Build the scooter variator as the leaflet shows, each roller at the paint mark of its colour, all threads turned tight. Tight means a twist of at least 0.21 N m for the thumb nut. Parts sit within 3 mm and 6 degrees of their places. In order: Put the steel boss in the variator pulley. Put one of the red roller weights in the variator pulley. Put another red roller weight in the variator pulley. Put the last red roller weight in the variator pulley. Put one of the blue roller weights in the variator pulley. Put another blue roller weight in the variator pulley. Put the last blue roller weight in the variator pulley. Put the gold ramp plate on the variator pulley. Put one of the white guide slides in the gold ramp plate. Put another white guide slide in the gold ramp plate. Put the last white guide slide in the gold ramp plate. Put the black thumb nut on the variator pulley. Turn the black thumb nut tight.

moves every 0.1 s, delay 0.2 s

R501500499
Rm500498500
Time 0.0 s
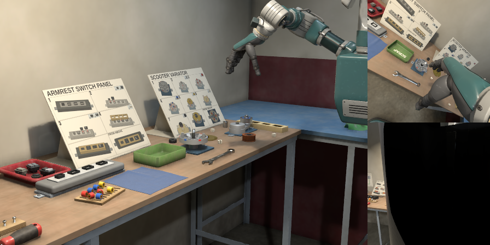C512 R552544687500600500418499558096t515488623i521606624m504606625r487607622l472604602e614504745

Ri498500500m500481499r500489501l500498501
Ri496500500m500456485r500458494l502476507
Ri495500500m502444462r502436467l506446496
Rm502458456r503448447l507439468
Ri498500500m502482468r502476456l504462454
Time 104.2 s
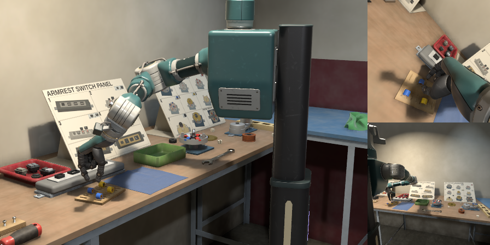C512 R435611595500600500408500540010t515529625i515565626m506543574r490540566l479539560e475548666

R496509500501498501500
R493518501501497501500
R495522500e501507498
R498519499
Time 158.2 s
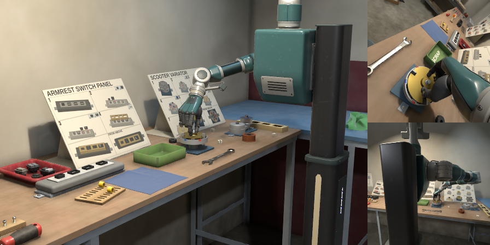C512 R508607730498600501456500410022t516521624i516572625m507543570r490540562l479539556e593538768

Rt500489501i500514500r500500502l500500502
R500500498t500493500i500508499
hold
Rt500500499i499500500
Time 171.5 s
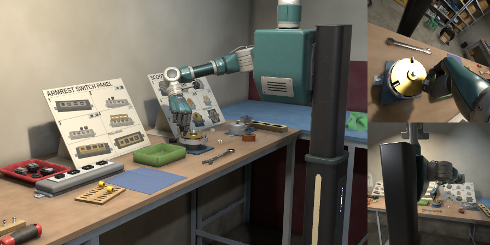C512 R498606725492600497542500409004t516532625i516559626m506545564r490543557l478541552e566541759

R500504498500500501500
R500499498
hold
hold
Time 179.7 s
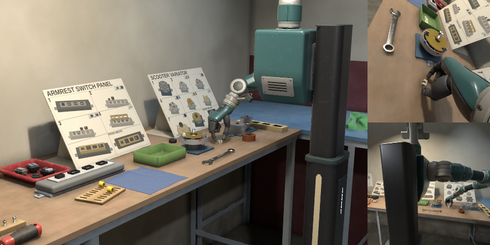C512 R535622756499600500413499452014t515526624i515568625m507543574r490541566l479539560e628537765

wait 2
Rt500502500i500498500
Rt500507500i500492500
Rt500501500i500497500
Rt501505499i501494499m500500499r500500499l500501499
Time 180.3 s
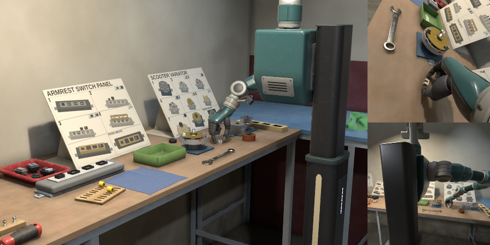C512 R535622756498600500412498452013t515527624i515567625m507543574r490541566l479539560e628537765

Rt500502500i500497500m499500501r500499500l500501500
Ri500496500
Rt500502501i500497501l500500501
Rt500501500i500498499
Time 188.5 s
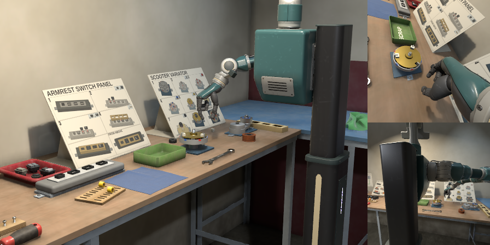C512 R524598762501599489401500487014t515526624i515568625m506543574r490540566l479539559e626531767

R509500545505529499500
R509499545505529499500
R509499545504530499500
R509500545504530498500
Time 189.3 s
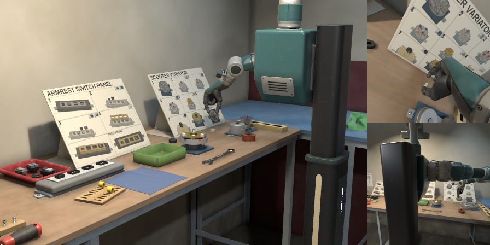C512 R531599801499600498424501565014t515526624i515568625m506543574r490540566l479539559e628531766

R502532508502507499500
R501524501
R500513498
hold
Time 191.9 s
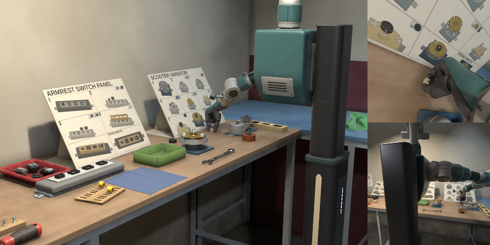C512 R531621810499600500433499574003t515534623i515561625m507543568r490540560l479540554e620537767

R497446491500497500500m500501498r500501498l500501498
R491453473499492500500e512486498
R485468454499486500500e507489499
R481485442499482499500i501494499m500500499r499502499e501495500
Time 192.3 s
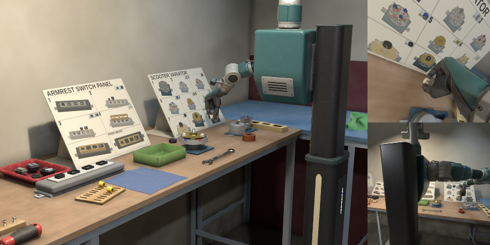C512 R530601805498600501429498571004t515534624i515561625m507544565r490541558l479541552e626531767

R480495438500481499500e497500501
R480499437499480500500e492501502
R480499437499480500500e488500503
R480499437499480500500t501506499i501494498
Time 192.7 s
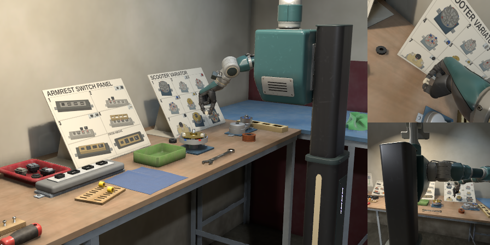C512 R522598780499600500413499549004t515534624i516561625m507544564r490542557l479541552e625530767

R480500436499480499500
R481500438499481499500
R482501443499483500500
R486504456500487500500
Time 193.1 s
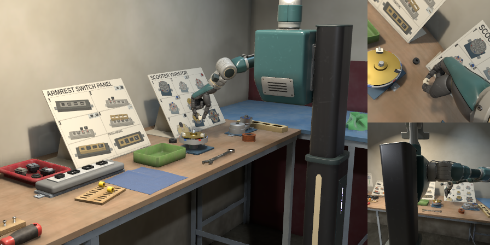C512 R514598754500600500403500523004t516534624i516561625m507544564r490543557l479541552e616531769

R491508471500491500500
R496510485500495500500
R500510494
R501506498
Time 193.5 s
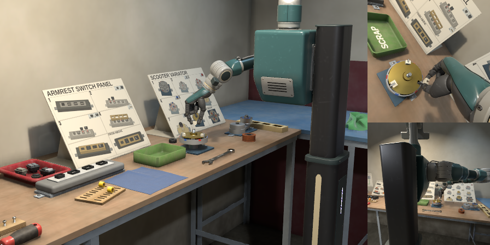C512 R510601741500600500400500509004t516534624i516561625m507544564r490543557l479541552e609534769

hold
hold
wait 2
R499501498502501501500e498499500
R498502498504502501500e496501500
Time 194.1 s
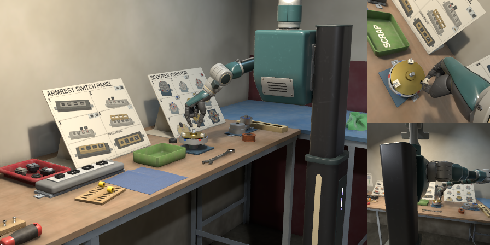C512 R510602741500600500400500509004t516534624i516561625m507544564r490543557l479541552e609534769

R498501497504502501500
R500501498
hold
hold
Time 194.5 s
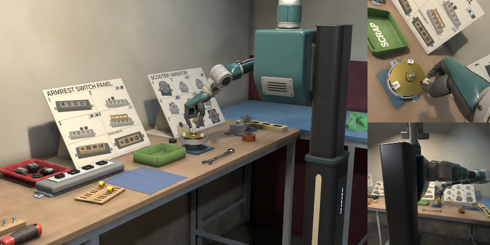C512 R509603741499600504401499511004t516534624i516561625m507544564r490543557l479541552e608535769

hold
R500501499
R501503499
R501505498
R501505498
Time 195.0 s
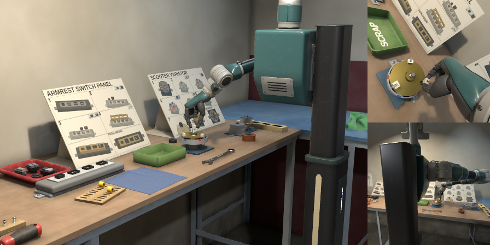C512 R509604741499600504401499511004t516534624i516561625m507544564r490543557l479541552e608535769

R501504499
R501504500
R501504500
R500504499
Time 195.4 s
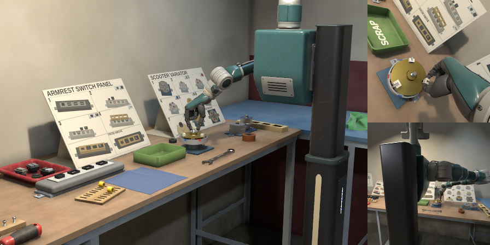C512 R509606741499600504401499511004t516534624i516561625m507544564r490543557l479541552e608536769

R500503499
hold
hold
R501500499501500500500
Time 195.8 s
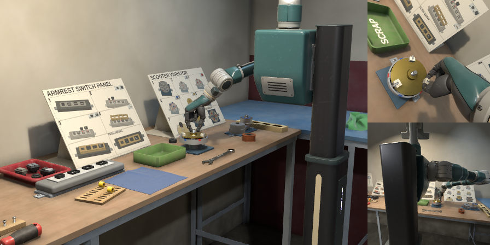C512 R509607741499600504401499511003t516534624i516561625m507544564r490543557l479541552e608537769

R501499499
R501498498501500500500t500507498
R501499499
R501501499501500500500
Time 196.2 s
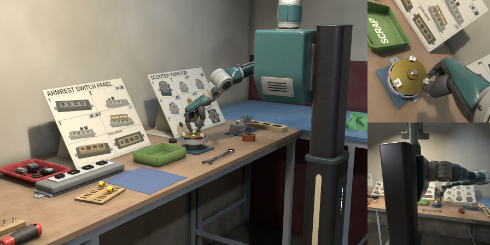C512 R509607741499600505401498511003t516534624i516561625m507544564r490543557l479541552e608537769

hold
hold
hold
R500500499501500500500
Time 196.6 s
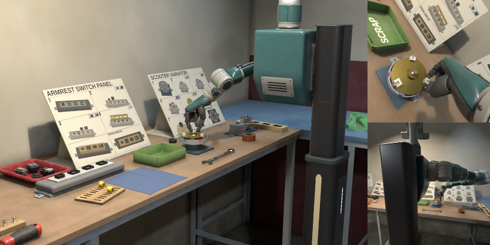C512 R510607741499600506401498511003t516534624i516561625m507544564r490543557l479541552e608537769

R500499498503500499500
R500499498504500499500
R499500499504500500500
R500501499
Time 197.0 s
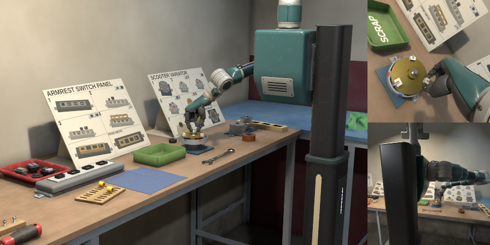C512 R510607741500600509401499511003t516535624i516561625m507544564r490543557l479541552e607537769

R500501499
hold
hold
R500500499t500506498
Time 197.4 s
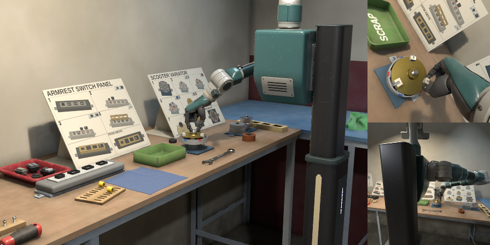C512 R509607741499599511401498511003t516534624i516561625m507544564r490543557l479541552e606537769

Rt500503499i500498499
R500499499t500499500i500501500
hold
Rt500498500i500502500
R500499499t500498500i500502500
Rt500497500i500503500
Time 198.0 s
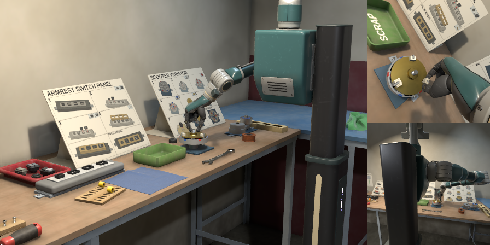C512 R509607741499599511401498511005t516533624i516562625m507544564r490543557l479541552e606537769

Ri500503500
Rt500497500i500501500m500500502r500499502l500499501
Rm500499503l500499502
R500499497t499498500i499500500m500500506r500498503l501498503
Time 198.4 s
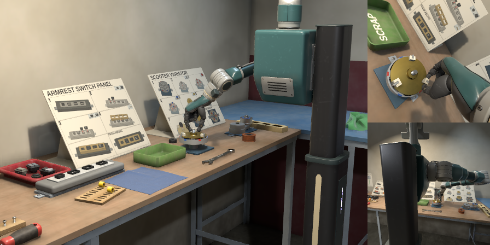C512 R509607741499599511401498511010t516530624i516566625m507544564r490543557l479541552e606537769

R500499496m500500506r500498504l501498503
Rr500498504l501498503
Rm500499503l500500502
R500499498m499500502r500500502l500500502
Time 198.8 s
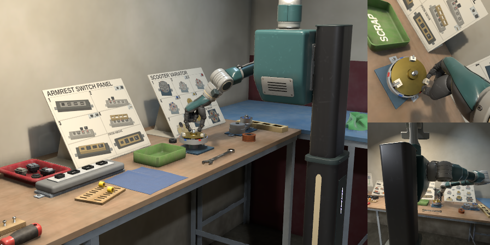C512 R509607741499599511401498511012t515528624i515566625m507544571r490540562l479539556e606537769

Rm499500502r500500502
Rl500500502
Rm500500501r500500502
Rt500504500i500496500r500501502l500501502
Rr500501501
Rt500504500i500496500
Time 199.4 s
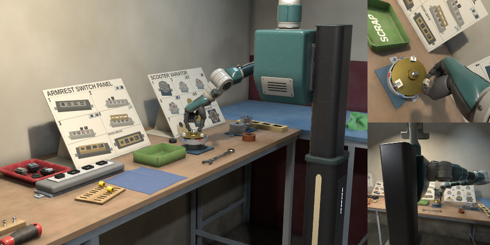C512 R509607741499599511401498511011t515528624i515566625m506543574r490539565l478539559e606537769

Rt500504500i501496500
Rt500504500i501496500
Rt500499500i500499500
Rt500503499i500496499m500500499r500500499l501500499
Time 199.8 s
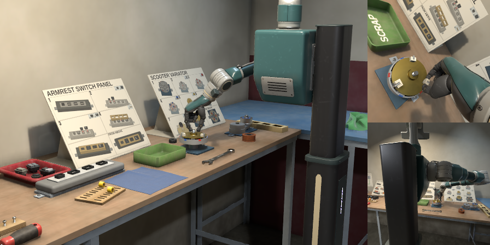C512 R509607741499599511401498511005t515532624i516562625m506543574r490540566l478539560e606537769

Rt500506498i500493498m500500497r500500497l501500497
Ri501494498
Rt501507498i501493498m500500497r500500497
Rm500500497r500500497l500500498
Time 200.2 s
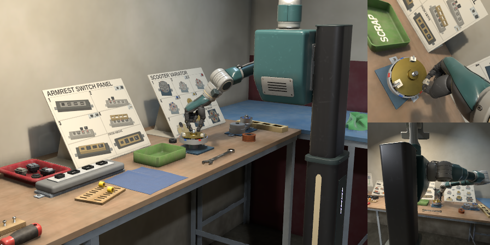C512 R509607741499599511401498511004t515533624i516560625m506543572r490540564l479539558e606537769

Rm500500497l500500498
Rm500500497r500500497l500500498
R500499499501500499500m500500497r500500497l500501498
R500498498502500499500
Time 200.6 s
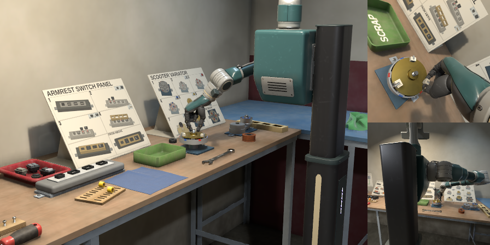C512 R509607741499599511401498511003t515533624i516560625m506544569r490540561l479540556e606537769

R500498498504500500500m500500497r500501498l500501498
R500498497507500500500e493498500
R500499497508500499500
R500500497507500499500m500501499r500502499
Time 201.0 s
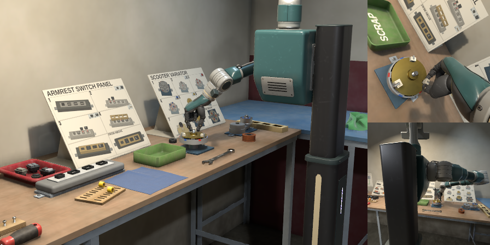C512 R509606741500599515401498511003t516533624i516560625m506544565r490540558l478541553e604537769

R500502498
R501503499502500500500
R501503499
hold
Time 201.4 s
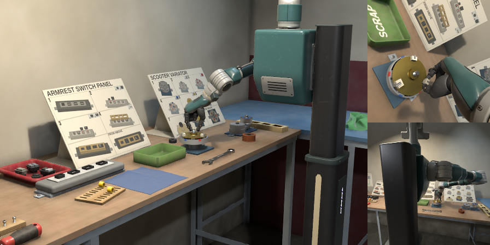C512 R509607740501597522401498511004t516533624i516560625m506545564r490542557l478541553e602538769

R500501499
hold
hold
hold
